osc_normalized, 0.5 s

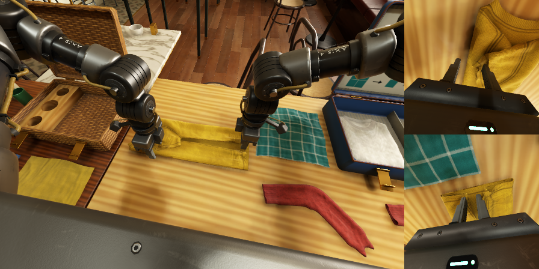R 473 -79 29, 0 1 -100, -100 3 0, 21. L 393 227 33, 0 0 -100, 100 -2 0, 50. Base. Head 10 55. Camera 121 13 554, 56 10 -82, 17 -98 0

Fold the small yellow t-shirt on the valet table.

[-0.071, 0.000, 0.066, 0.000, 0.000, 0.000, 0.54, -0.112, -0.006, 0.046, 0.000, 0.000, 0.000, 0.10, 0.000, 0.000, 0.000, 0.000, 0.000]
